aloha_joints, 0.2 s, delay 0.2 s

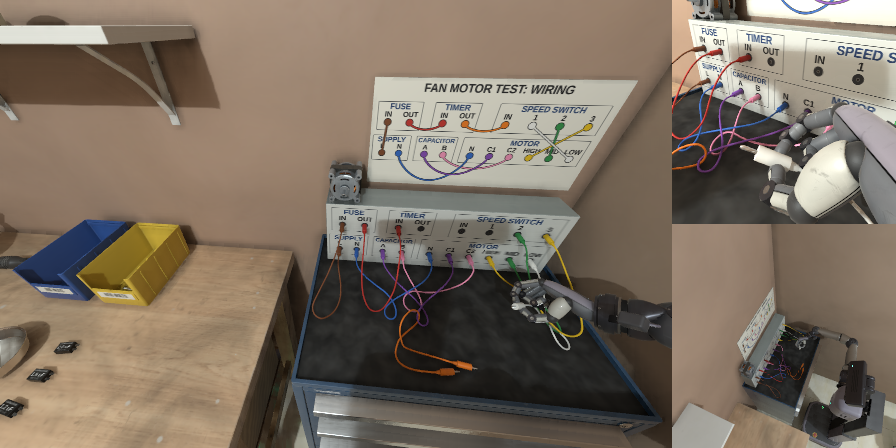R joints 152 91 23 89 -31 -55 -20, 471 -321 1084, -5 75 -66, 98 17 11, 2, tips 13 28 90, 18 47 92, 5 38 53, -8 36 47. Torso joints 844. Base. Head 6 38. Camera 137 6 1530, 78 8 -61, 10 -100 0
[2.645, 1.582, 0.397, 1.553, -0.533, -0.957, -0.347, 0.02, 0.013, 0.028, 0.090, 0.018, 0.047, 0.092, 0.005, 0.038, 0.053, -0.008, 0.036, 0.047, 0.844, 0.000, 0.000, 0.000, 0.099, 0.661]

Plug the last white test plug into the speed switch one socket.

[2.658, 1.658, 0.550, 1.683, -1.009, -0.895, 0.316, 0.00, 0.016, 0.037, 0.086, 0.017, 0.039, 0.087, 0.005, 0.038, 0.053, -0.008, 0.037, 0.047, 0.844, 0.000, 0.000, 0.000, 0.098, 0.661]
